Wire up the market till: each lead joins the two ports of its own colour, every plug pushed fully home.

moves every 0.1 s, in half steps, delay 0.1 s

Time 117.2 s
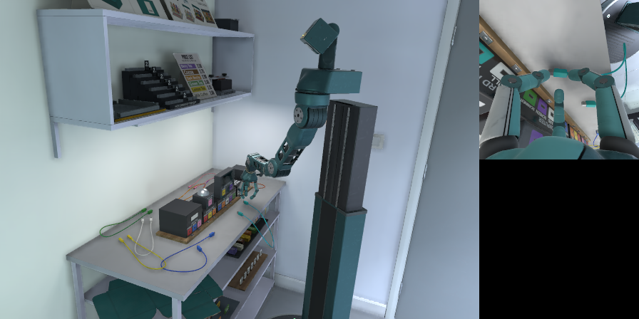C518 R516697704492599490509491401032t500476652i521512653m479512653e549627633

R500494484476530506500t500503499i494497498m506496498
R500494486478530506500t500501500i499499500m501499500
R500496484478530504500t500503499i497498499m504498499
R498494484478530504500t500506498i494496497m506496497
R498494484476530504500t500500501i501501501m499501501
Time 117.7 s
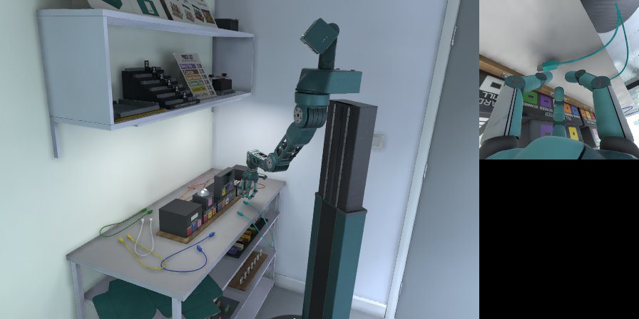C518 R516696700483595474484472405024t500479652i518510652m483510652e548624638

R500494484476530504500
R500494484478530504500
R500494482478530504500
R500494482478530504500t500499500
R500494482478530504500
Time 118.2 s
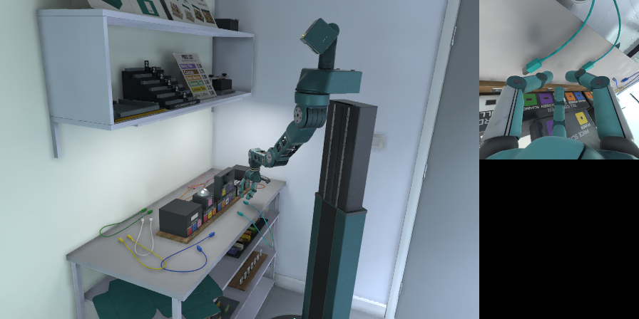C518 R515694695470587461460452422025t500479653i518511653m482510653e548619644

R500494484478530504500
R498494484478530504500
R498496482476530504500
R500496482476530502500
R500494484478530502500
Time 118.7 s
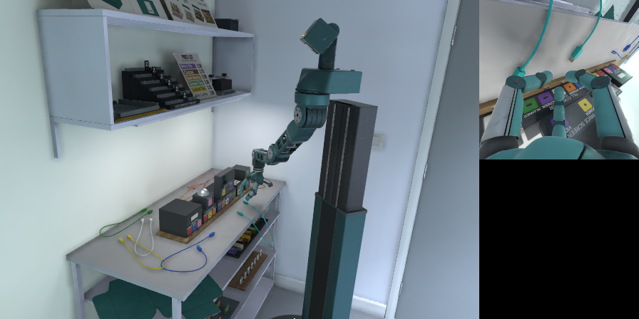C518 R514692690454577455443436449025t500479653i518511653m482510653e550615648

R500496482478530504500
R500496482478530504500
R500494482476530502500
R498494482476530502500
R498494486478530502500
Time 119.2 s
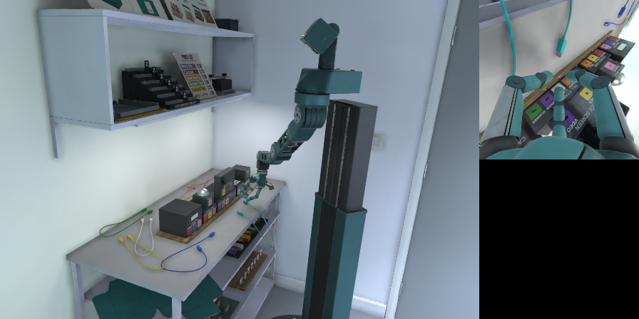C518 R514691685440565455434427483025t500478653i518511653m482510653e553614650

R498496484476528502500
R498496484476528504500
R500496484476530504500
R500498484476528502500
R498498484476528502500
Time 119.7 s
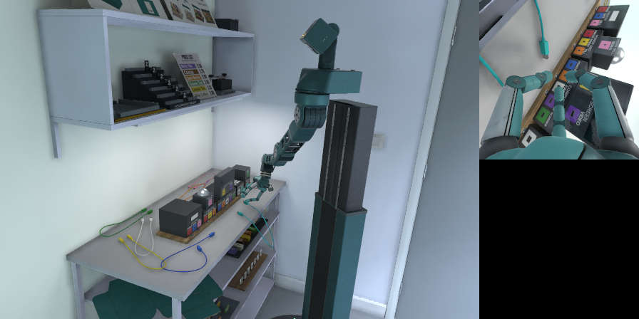C518 R513689681426554461436426518025t500478653i518511653m482510653e556615649

R498496486476528502500
R498498486474528502500
R496498488474528502500
R496498488474528504500
R498498488474526504500
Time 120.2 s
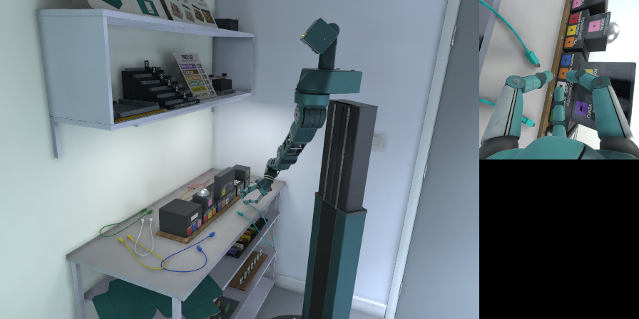C518 R512688678416545470446433552025t500478653i518511653m482510653e560618647

R498498488474526502500
R498498488474526502500
R496500488472526504500
R496500492472526504500
R498500492472526502500
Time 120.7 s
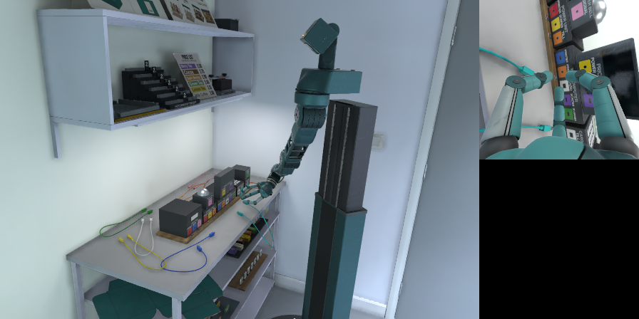C518 R511688675409537483465449579025t500478653i518511653m482510653e563622644

R498502492472526504500
R496502492472526504500
R496502492472524504500
R496502492472524504500
R496502494472524504500
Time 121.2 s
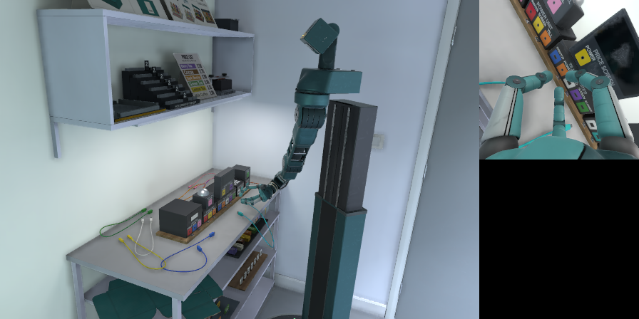C518 R510688674405532496487473595025t500478653i518511653m482510653e566626640

R496502494472524504500
R496502494472524504500
R496502494470524504500
R498504496470524504500
R498504496470524504500
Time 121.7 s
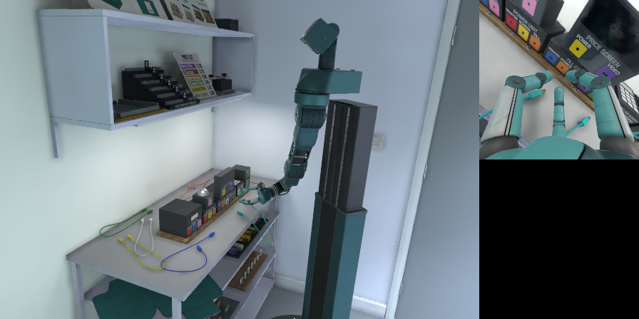C518 R508689673405530510510500599025t500478653i518511653m482510653e567631632

R496504496472522506500
R496504496472522506500
R498504498470524506500
R498504498470524504500
R496504496470522504500
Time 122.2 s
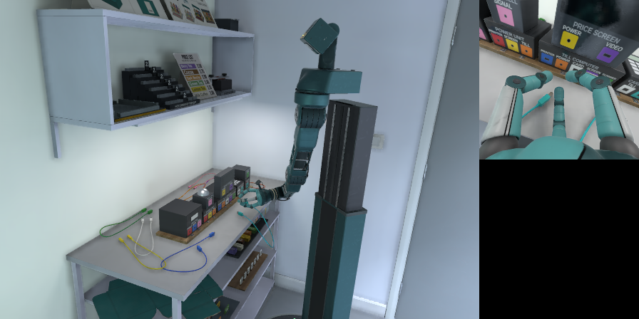C518 R508690672408531522531529590025t500478653i518511653m482510653e568635624

R496506496470522506500
R496506498470522506500
R498506500470522506500
R498506500470522506500
R498506498470522506500
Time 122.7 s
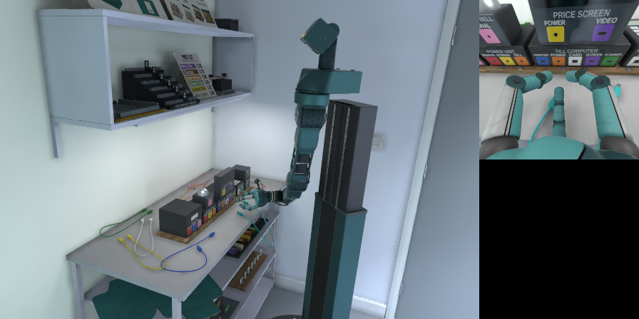C518 R507692672412535531547554570025t500478653i518511653m482510653e568639615

R498506498470522506500
R498504500472520506500
R498502500482512504500
hold
hold
